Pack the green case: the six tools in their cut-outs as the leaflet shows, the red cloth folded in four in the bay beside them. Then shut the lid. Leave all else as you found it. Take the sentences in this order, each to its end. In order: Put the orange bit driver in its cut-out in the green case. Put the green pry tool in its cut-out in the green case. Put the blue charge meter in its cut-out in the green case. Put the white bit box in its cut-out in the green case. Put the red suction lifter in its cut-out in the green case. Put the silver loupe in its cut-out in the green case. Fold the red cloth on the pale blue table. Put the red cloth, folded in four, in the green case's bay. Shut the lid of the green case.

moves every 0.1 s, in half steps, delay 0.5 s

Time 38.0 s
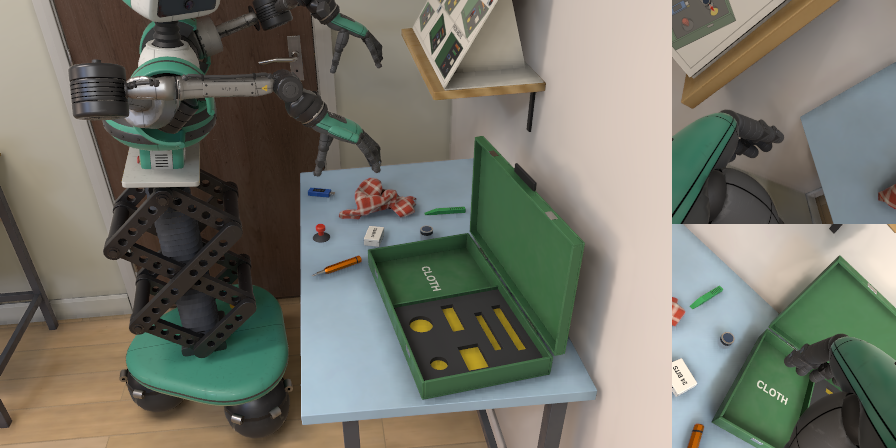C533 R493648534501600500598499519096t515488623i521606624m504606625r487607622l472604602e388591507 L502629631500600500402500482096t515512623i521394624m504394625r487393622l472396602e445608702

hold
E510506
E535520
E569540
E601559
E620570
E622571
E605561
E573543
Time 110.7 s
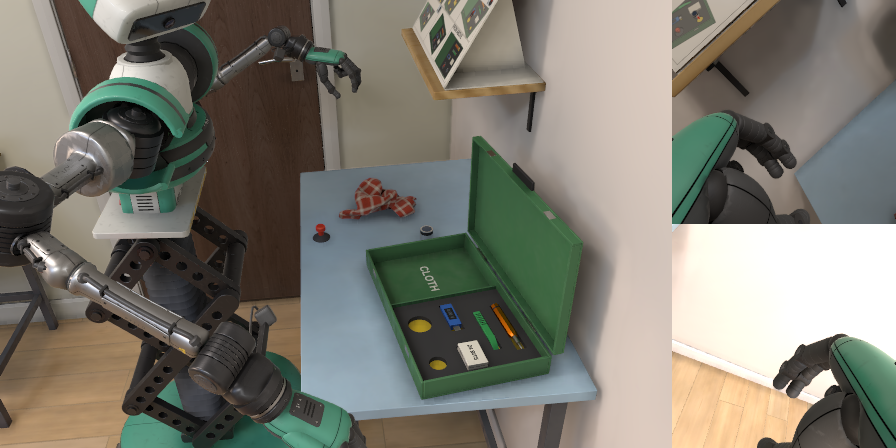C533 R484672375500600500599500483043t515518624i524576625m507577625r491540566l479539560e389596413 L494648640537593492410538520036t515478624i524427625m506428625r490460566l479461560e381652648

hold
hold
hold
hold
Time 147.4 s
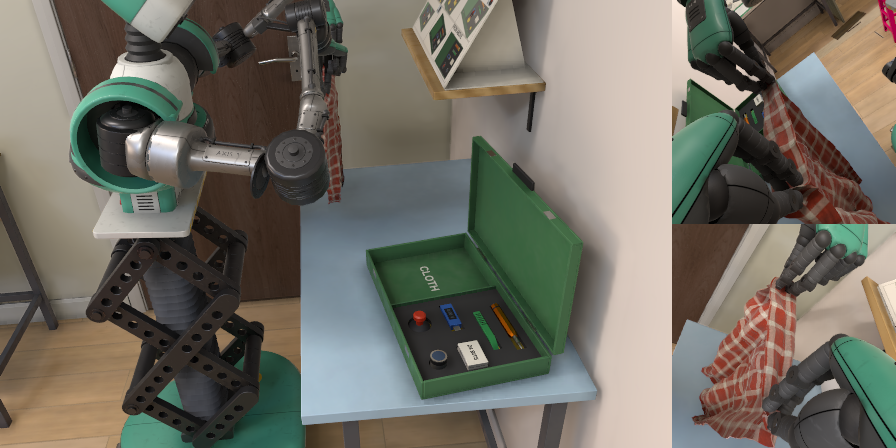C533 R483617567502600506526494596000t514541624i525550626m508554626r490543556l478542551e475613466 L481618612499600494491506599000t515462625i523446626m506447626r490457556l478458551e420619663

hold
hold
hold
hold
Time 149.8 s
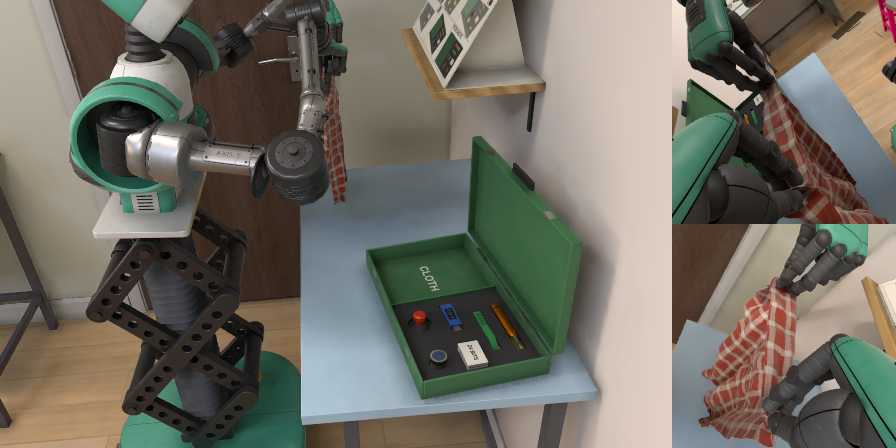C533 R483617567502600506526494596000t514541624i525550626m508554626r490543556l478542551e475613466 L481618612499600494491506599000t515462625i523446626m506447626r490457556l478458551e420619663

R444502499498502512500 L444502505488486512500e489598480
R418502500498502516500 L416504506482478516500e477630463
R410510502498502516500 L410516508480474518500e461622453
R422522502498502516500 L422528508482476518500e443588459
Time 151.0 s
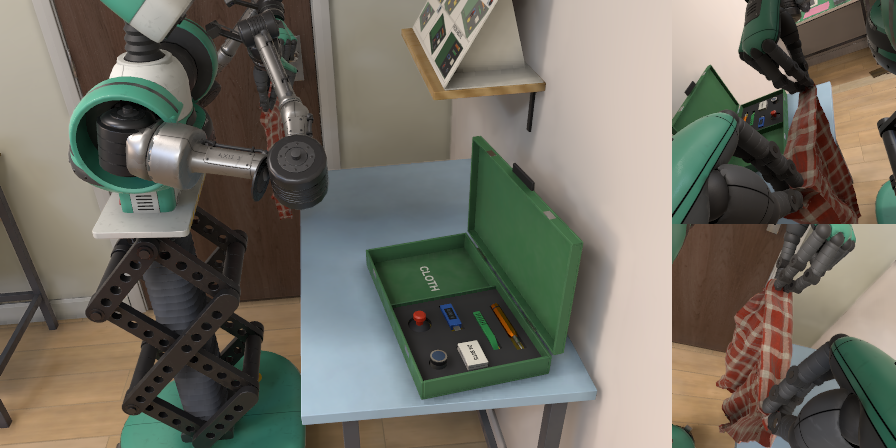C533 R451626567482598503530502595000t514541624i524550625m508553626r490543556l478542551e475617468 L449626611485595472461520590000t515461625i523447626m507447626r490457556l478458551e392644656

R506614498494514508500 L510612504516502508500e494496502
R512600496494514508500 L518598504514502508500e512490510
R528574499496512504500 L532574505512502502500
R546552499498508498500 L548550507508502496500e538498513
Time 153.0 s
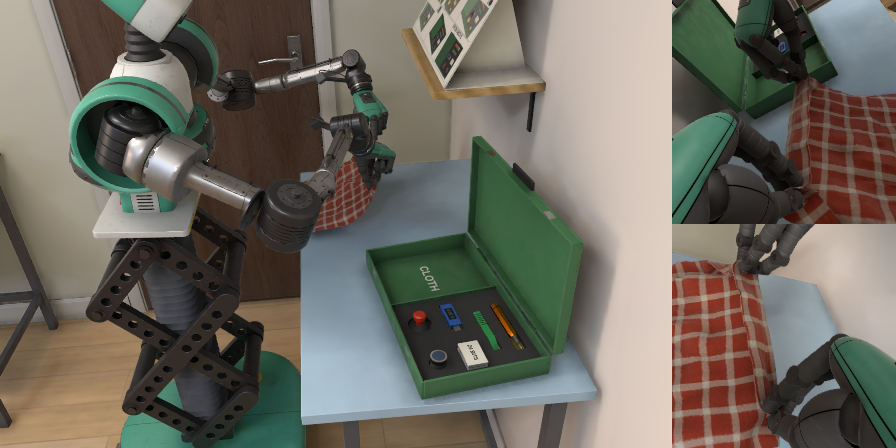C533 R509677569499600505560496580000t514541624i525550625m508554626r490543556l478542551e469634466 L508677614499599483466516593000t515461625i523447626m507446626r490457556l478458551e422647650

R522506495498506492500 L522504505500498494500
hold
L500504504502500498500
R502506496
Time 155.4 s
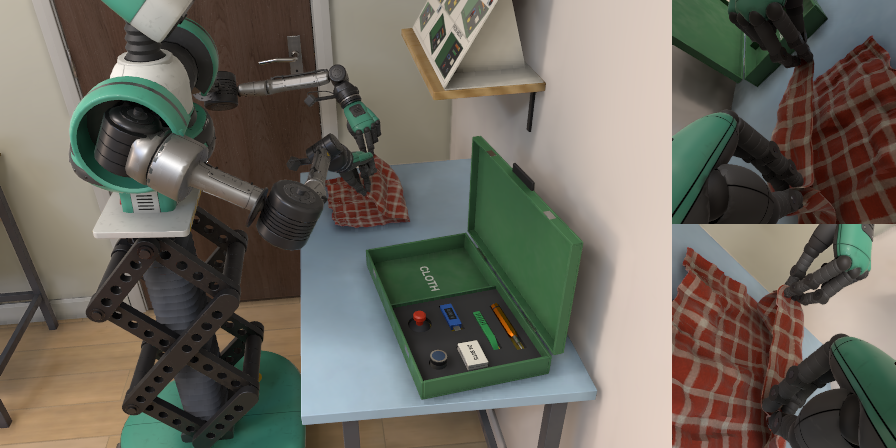C533 R500691583536593506525484595000t514542624i524550625m506553626r490543556l478542551e468638473 L503691627520598496467511594000t515461625i523447626m507446626r490457556l478458551e408647654

R466534499 L468532507
R478522497 L482522508
L492512506
hold
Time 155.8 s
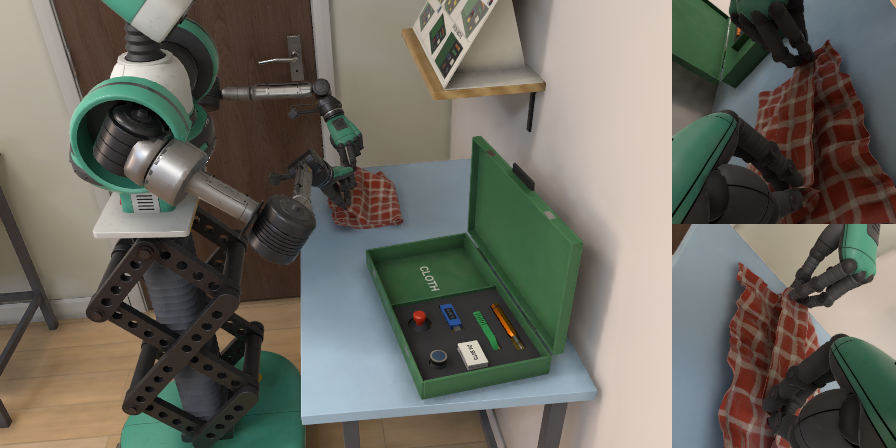C533 R488700584535593506523485596000t514542624i525550625m506553626r490543556l478542551e464645473 L491700628519598496467511594000t515461625i523447626m507446626r490457556l478458551e396648654

hold
hold
R502502498 L492502502
R504502498 L484498500
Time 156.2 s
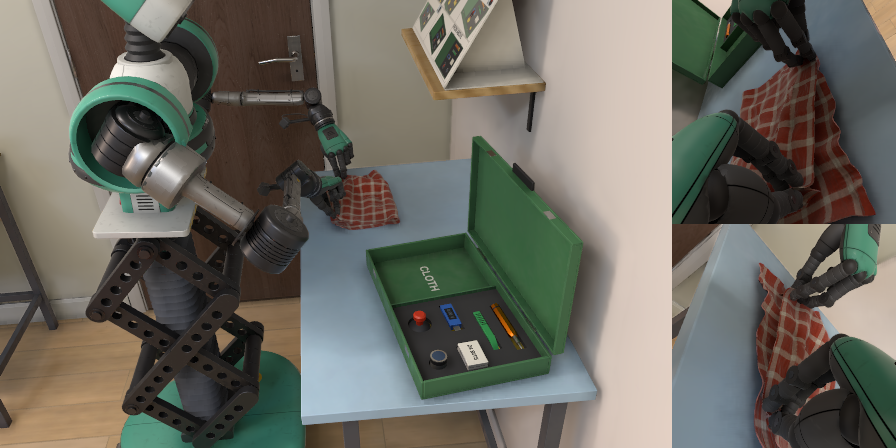C533 R482706584535593506523485596000t514542624i525550625m506553626r490543556l478542551e460651473 L485705628519598495467511594000t515461625i523447626m507446626r490457556l478458551e390649653

R508502496 L474500495
R512502496e508490500 L468504493502500500500
R512504498 L470508493
R506504500 L478510495
L488508498
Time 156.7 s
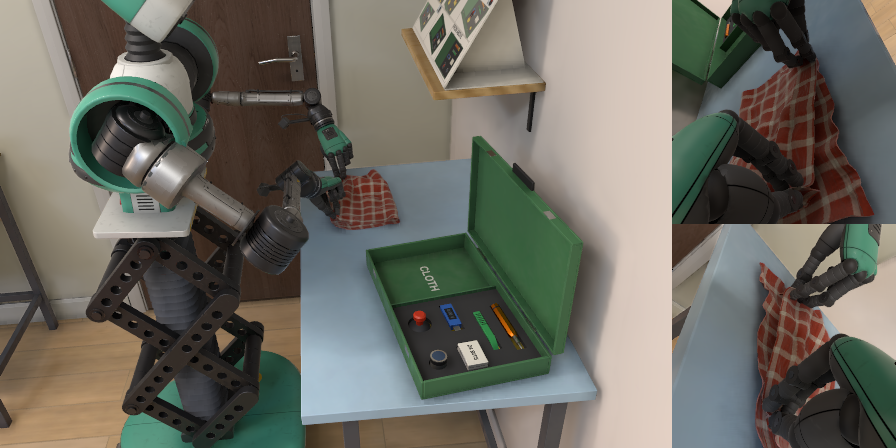C533 R483706584535593506524485596000t514542624i525550625m506553626r490543556l478542551e460651473 L485705628519598495467511594000t515461625i523447626m507446626r490457556l478458551e389648653

hold
hold
hold
R500502498498490504500 L500504500500492506500
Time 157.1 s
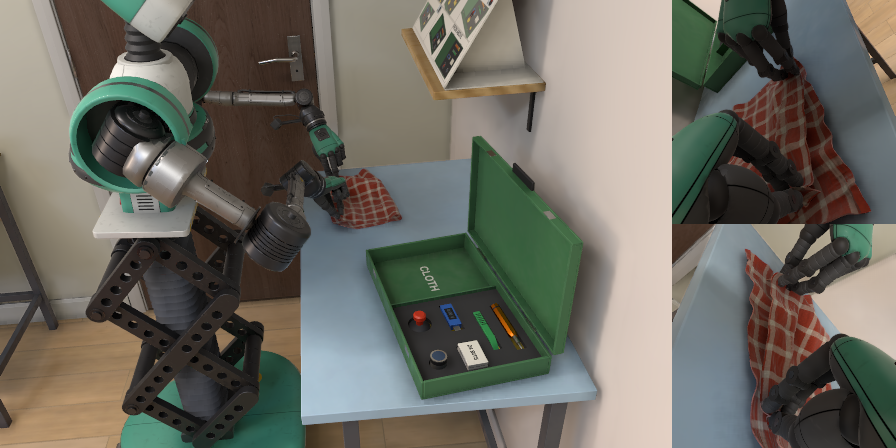C533 R485706584535593506524485596000t514542624i524550625m506552626r490543556l478542551e461649473 L479705626519598496467510594000t515461625i523447626m507447626r490457556l478458551e383647652

R502502498496480510500 L502508500498484512500
R504500498496472514500 L504510502496478516500
R504500500496468516500 L502512502496474518500
R506500500496466516500 L502512500496474516500
R506500498496466518500 L502508500498480512500
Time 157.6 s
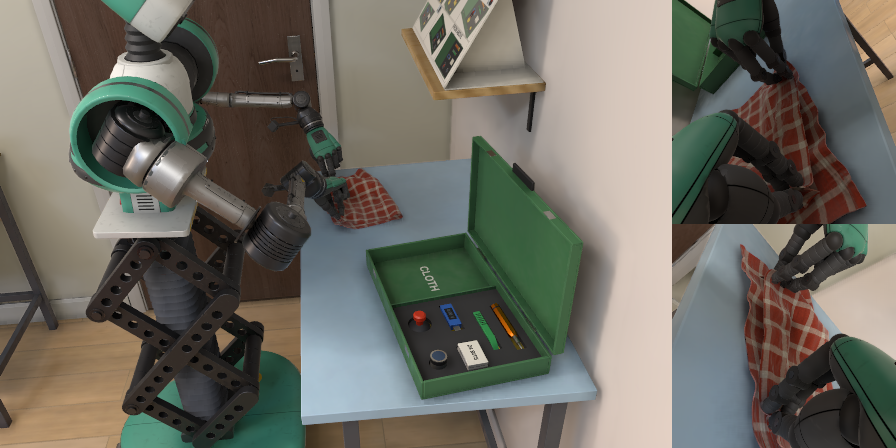C533 R485706584535593506523485596000t514542624i524550625m506552626r490543556l478542551e461649473 L478706626519598496467510594000t515461625i523447626m507447626r490457556l478458551e382648652

R508498498494466518500e523452527 L500504500498490508500
R508498500494466516500e507490524
R504500502496466518500
R502502500496466518500
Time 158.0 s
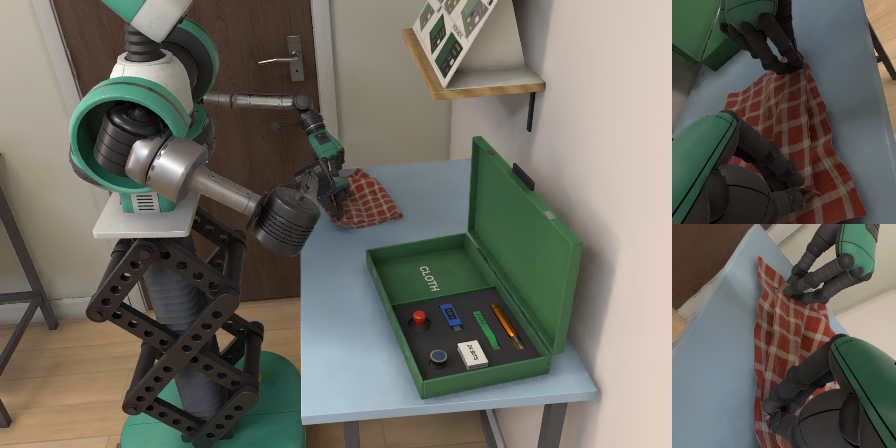C533 R485707584526596508506490599000t514542624i524550625m506552626r490543556l478542551e467640474 L478708626509600496452508587000t515461625i523447626m507447626r490457556l478458551e383648652

R500502500496468514500
R500502500496474512500
R500502500498486508500
R500502500
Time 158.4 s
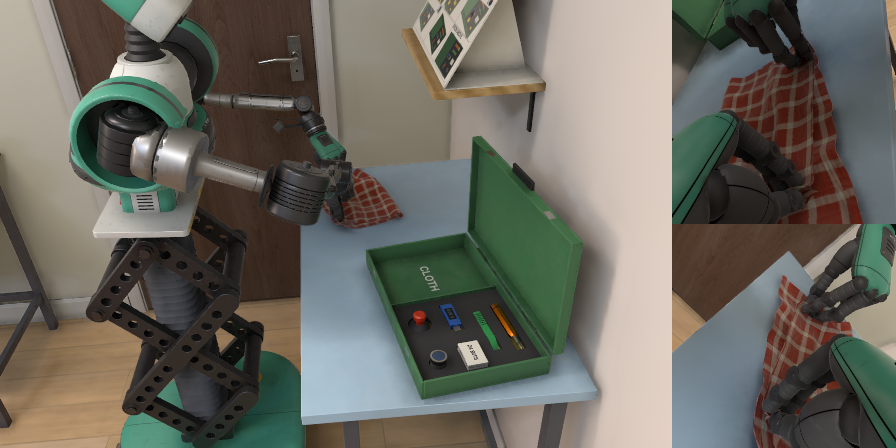C533 R486708584512599508482494598000t513542624i524549625m506552626r490543556l478542551e472631479 L478709626503600495444506583000t515461625i523447626m507447626r490457556l478458551e384648652

hold
hold
hold
L500502502500498500500
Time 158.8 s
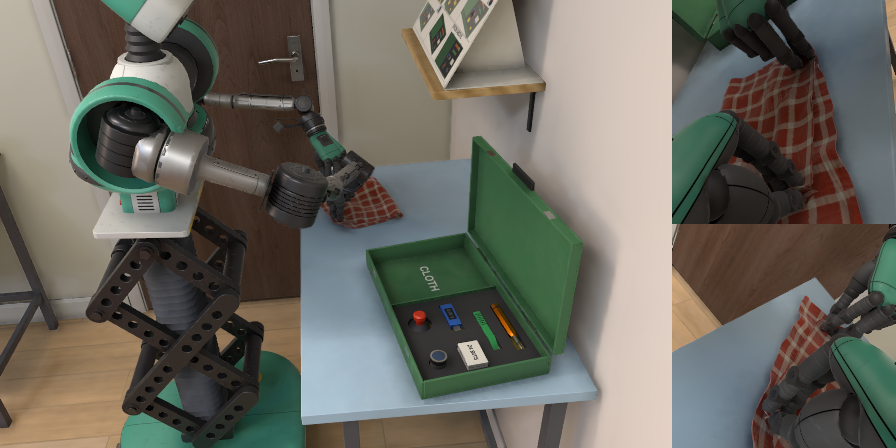C533 R486708584499600506461494592000t513542624i524549625m506552626r490543556l478542551e471636485 L478709626503600495444506583000t515461625i523447626m507447626r490457556l478458551e384648652

R500504500498498498500
L500502500
hold
hold
R502504498 L500502500
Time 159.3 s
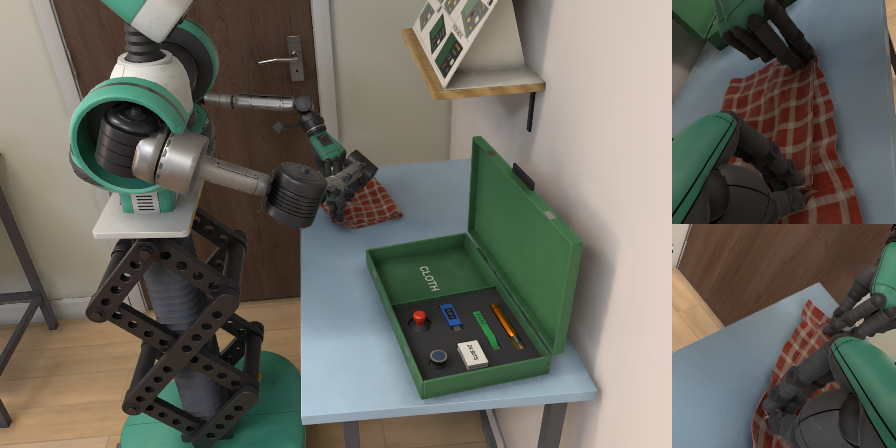C533 R485708584497600506459494591000t513542624i524549625m506552626r490543556l478542551e470636486 L478709626503600495444506583000t515461625i523447626m507447626r490457556l478458551e384648652

Rt504516493i497493497m500491495r500500501l500500501 L498502502t502479492i499511496m499509495r500500501
R502502494t502501498i500507501m500504498r500498503l501499503 L498500504t501495497i501496500m500496498r500500503l500500502
R502502492t502483500i500518501m500515499r500497505l501498507 L496498506t500515500i501483500m500482500r500502508l501502504
R504502492t501476501i501525501m499519500r500498509l500498505 L496498506t499522499i501479499m500478499r500501506l501503507
R504500494t500476501i499518499m500520500r500499507l500499503 L496498504t499524500i499482499m500480500
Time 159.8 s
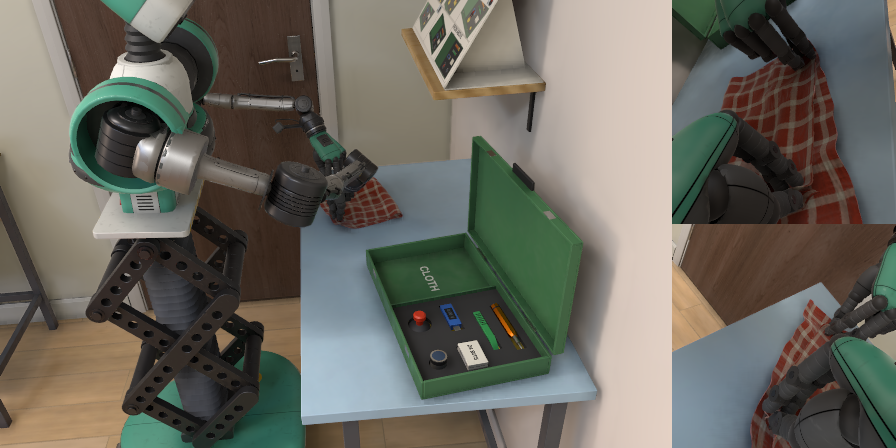C533 R485708584498600505458494591000t513542624i524549625m506552626r490543556l478542551e470636487 L478710626503600495443506582000t515461625i523447626m506447626r490457556l478458551e384648652

R502498494t500488501i499511499m500512501l500500502 L496500504t500512499i499489499m500491500r500500502l500501504
R502498494m500505500r500500502 L496500506t500504500r500500502
R502498494 L498500506i500498500
R502500494l500500501 L498498506r500500502
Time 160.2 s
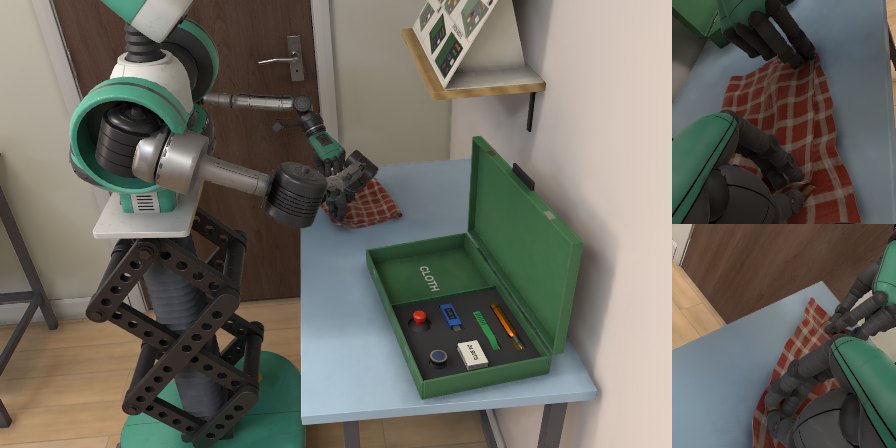C533 R486708583498600505458495591010t515535623i524560626m506560624r490541560l479540555e470636486 L477709627503600495443506582013t516466625i524438626m507437625r490459561l478459554e383648652

R502500494 L496498504t500499500r500501501
R502500494 L496500504r500501501
R502502494l501500501 L496502504
R502504494 L496504506
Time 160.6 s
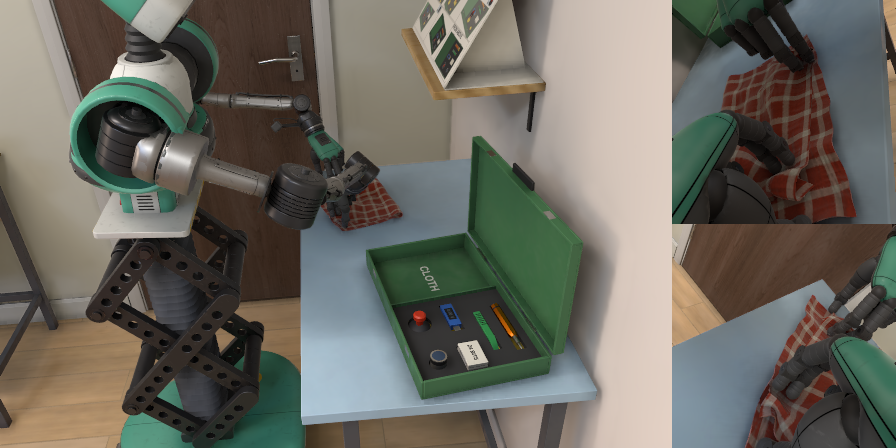C533 R487708582498600505458495591043t515518625i523575625m506576625r490540566l478540558e470636485 L476710628503600495443506582045t515483624i523423625m507423625r490459564l478461559e383648652

R504504494 L496504506
R504504494 L496504506
R502504494 L496504506
R502504494t499498500 L498504504
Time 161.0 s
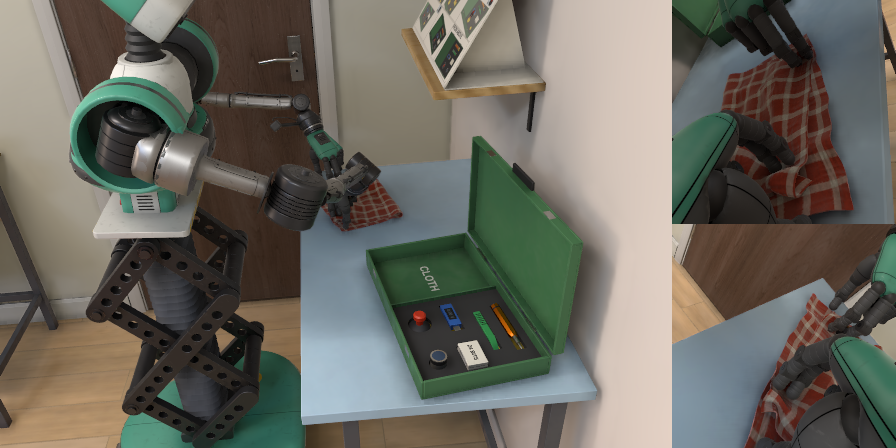C533 R487708580498600505458495591043t515518625i523576625m506575625r490540566l478539559e470636484 L476710629503600495443506582045t515483624i524423625m507423625r490460566l478461559e382647652

R502504494 L498504504m500501500
L498504504
Rt500497500 L498504504t500502500
R500504498t500496500
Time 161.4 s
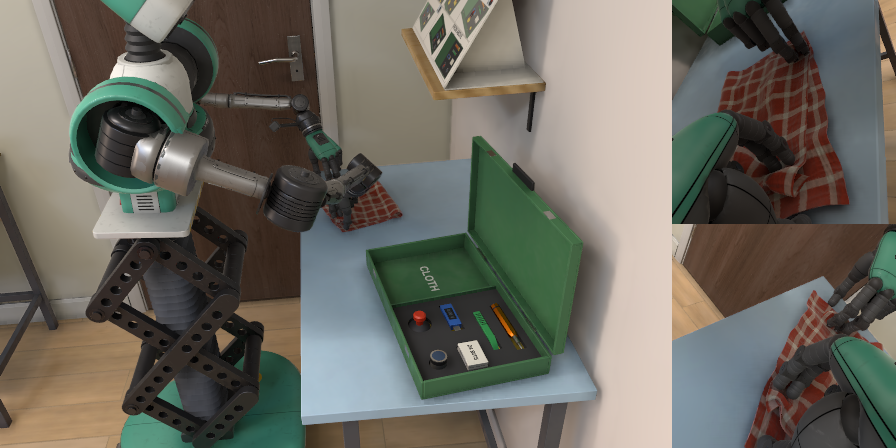C533 R488709579498600505458495591041t515520624i523576625m506575625r490540566l479539560e470636483 L475710630503600495443506582044t515483624i524423625m507423625r490460566l478461559e381647652

Lt500504501
Lt500505501
Rt500496500
R500502500496500498500 Lt500505500m499502499
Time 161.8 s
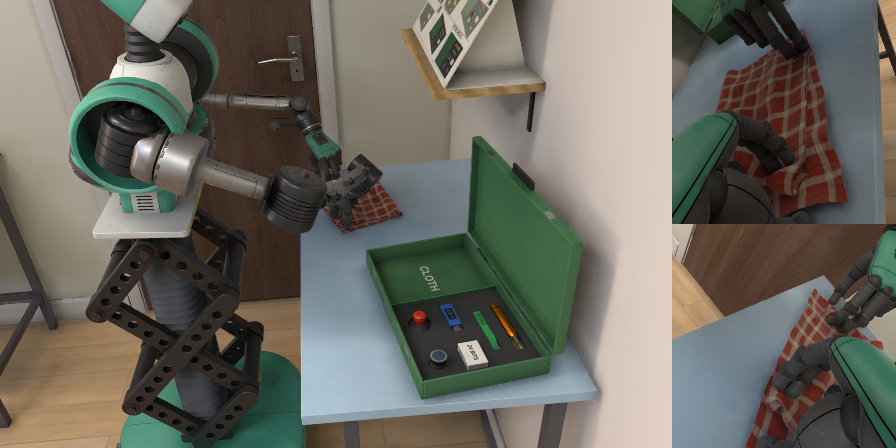C533 R488709579498600505458495591041t515520624i523576625m506576625r490540566l479539560e470636483 L474710631503600495443506582042t515480624i524423625m507423626r490460566l478461559e381647651

R500498502486500494500t500497501m501499500 Lt500505500
R500496504480500492500 Lt499505500
R500494506478500491500t501503500i500498500m500498500
R502494496484500494500t501509499i500496500m499497499r500500498l500500498 Lt499505501
R506496484t501513498i500494499m499495499r500500497
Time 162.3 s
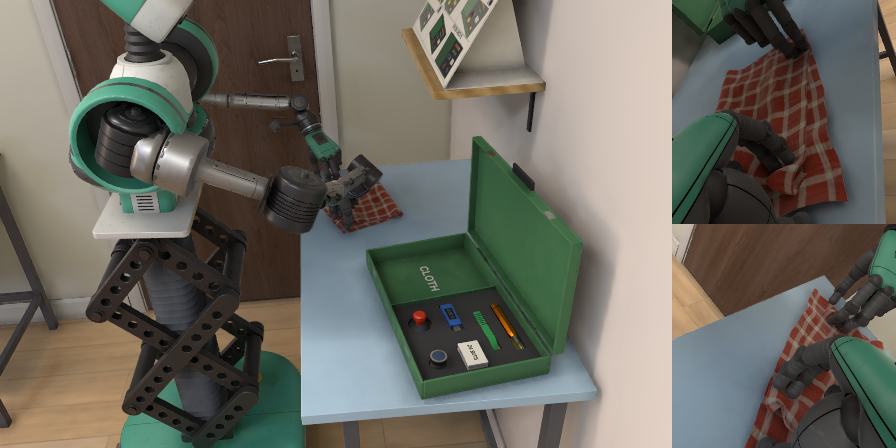C533 R488709578498600505458495591043t515518624i523576625m506576625r490540566l479539560e470636482 L474710631503600495443506582043t515481624i524423625m507423626r490460566l478461559e381647652

R509500474498500500500t500509499l501500497 Lm500500501
R513500470t500495501i500503500m500503501r500500501l500500501
R513500472 Lm501499500
R511500472 Lt500503500
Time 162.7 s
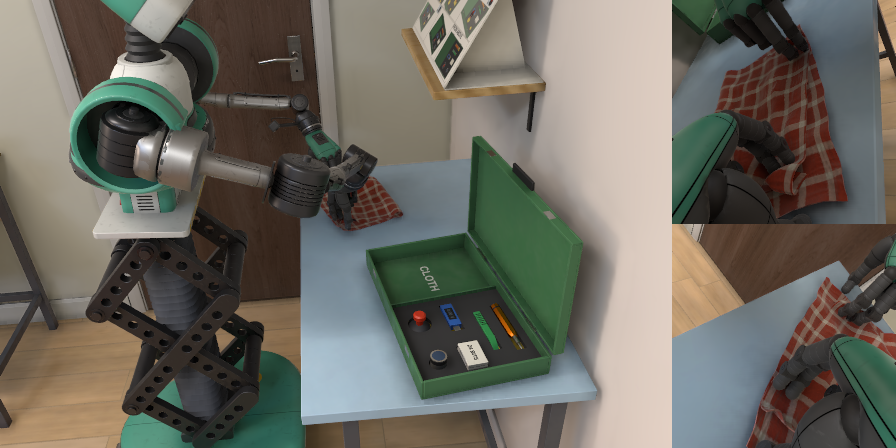C533 R488708578504599491459510590043t515517624i523575625m507575625r490540566l479539559e472632487 L474710631503600495443506582044t515483624i524423625m506424625r490460566l478461559e381647652

R509492476l500500501e502488480
R508480480 Lt500502500
R506458488 L498498500
R504440492 L498490500
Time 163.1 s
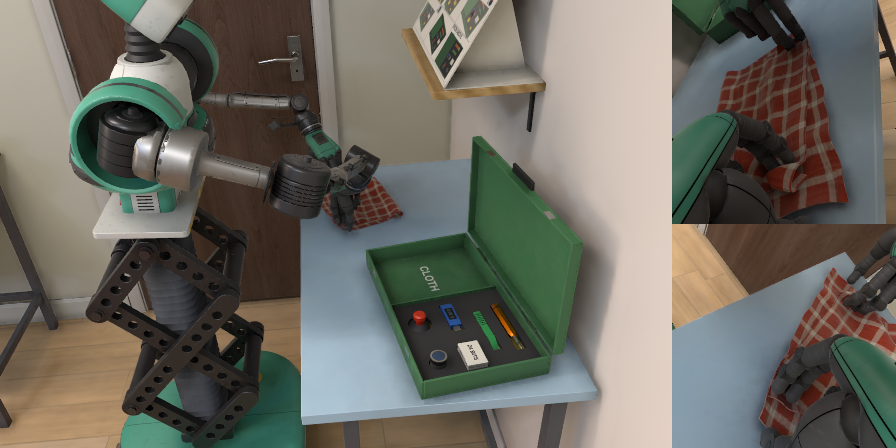C533 R490708573505599489459512590034t515523624i523573625m506573625r490540565l479539558e473630484 L474710631503600495443506582045t515484625i524423625m506424626r490460566l478461559e381647652

R502422498500506500500t500502499m500499499 L500470500t500500499
R502416498502514500500t500508499i500498500m500497499e509454472 L502450498t500498500
R502422490504522500500t500503500m500498500e505452462 L508444488500502498500t500503500i500496500m500495501
R505436478504528498500t500504500m500499500 L519452476500506500500t500503500m500495500
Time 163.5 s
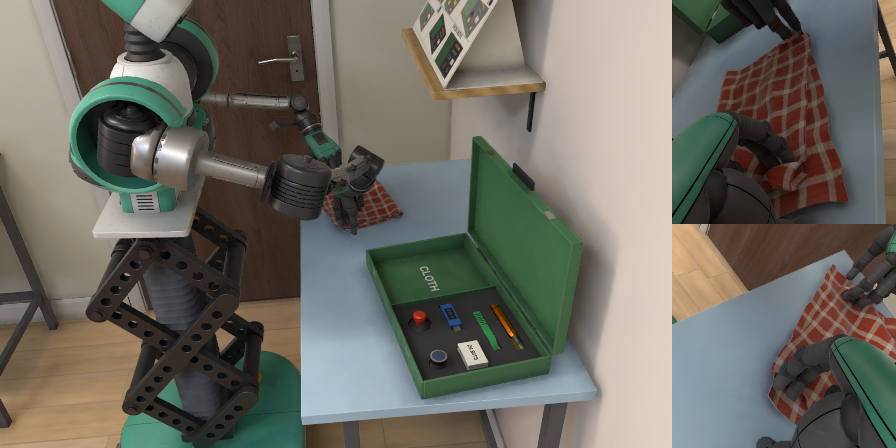C533 R492705568505599489459512590042t515518625i523575625m506575625r490540566l479539559e473628479 L474710631503600495443506582045t515484625i524423625m507423625r490460566l478461559e381647652

R509454456504532498500t500510498i500494499m500495499r500500498l500500498 L535466463500510500500i500496500
R516474428506536498500t500501500i500499500m500499500r500500501l501500500 L549484447502514500500
R522486403506540498500t500497500r500500501l500500501 L558494437502518500500
R527488381506546498500i500502501r500500501e447480385 L560498435502518500500
